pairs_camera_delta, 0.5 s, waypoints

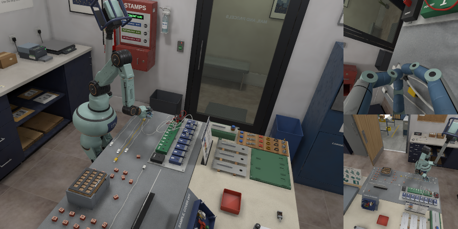R -166 -8 1972, 49 9 87, -37 92 11, 4, tips 0 -4 142, 13 3 145, -13 2 145. Base. Camera 2023, 8 -85 -53

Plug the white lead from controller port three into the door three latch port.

position x=-4 y=-5 z=-2 rotation rx=-0.1 ry=-0.4 rz=+0.6 grip=+12 thumb thumb_x=+0 thumb_y=+14 thumb_z=-10 index index_x=-29 index_y=-13 index_z=-21 middle middle_x=+29 middle_y=-12 middle_z=-21 | base forward=+0 left=+0 turn_left=+0.0
